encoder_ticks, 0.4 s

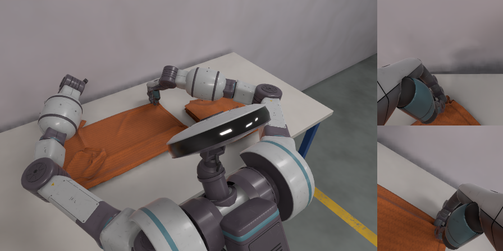R joints 115 49 -79 91 53 -67 52, 917 -271 827, 4 0 -100, 100 -8 4, 0, tips 23 53 150, 30 71 154, 6 68 152. L joints 114 21 -67 62 34 -89 73, 1029 180 847, 2 1 -100, -77 -64 -3, 0, tips 22 -55 149, 30 -67 153, 6 -67 153. Torso joints 279. Base. Camera -195 379 1792, 59 -47 -66, -59 -80 4
3358,2601,1151,3082,2650,1291,2637,0,23,53,150,30,71,154,6,68,152,3343,2289,1283,2751,2434,1034,2880,0,22,-55,149,30,-67,153,6,-67,153,279,0,0,2048

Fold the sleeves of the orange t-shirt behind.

3358,2619,1157,3116,2626,1298,2653,0,24,69,144,29,56,148,7,64,150,3355,2337,1275,2844,2441,1039,2850,0,24,-69,143,29,-54,148,7,-63,150,278,0,0,2048
